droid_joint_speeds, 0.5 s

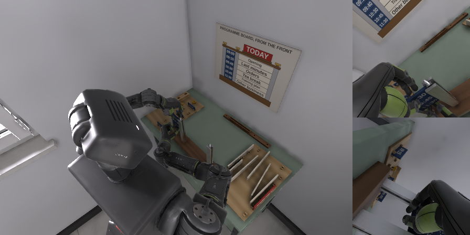R joints 47 -8 -102 84 -35 -70 12, 432 213 119, 97 -13 -19, 14 99 0, 0, tips 15 37 125, 16 56 126, 6 44 74, -10 40 66, -22 39 60. L joints 45 57 -43 130 48 -82 43, 439 208 214, 4 1 -100, -97 25 -4, 16, tips 15 -31 124, 24 -63 125, 6 -63 125, -10 -40 63, -22 -39 57. Torso joints 427. Base. Camera -25 -291 939, 46 50 -73, 63 -76 -12

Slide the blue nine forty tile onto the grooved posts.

[-0.02, 0.01, 0.03, 0.00, -0.02, 0.02, -0.02, 0.99, 0.000, 0.001, -0.002, 0.000, 0.000, 0.000, 0.000, 0.000, 0.000, 0.000, 0.000, 0.000, 0.000, 0.000, 0.000, 0.19, -0.17, -0.01, -0.32, 0.06, -0.02, -0.19, 0.83, 0.000, 0.000, 0.000, 0.000, 0.002, 0.000, 0.000, 0.000, 0.000, 0.000, 0.000, 0.005, 0.000, 0.000, 0.002, -0.002, 0.000, 0.000, 0.000]
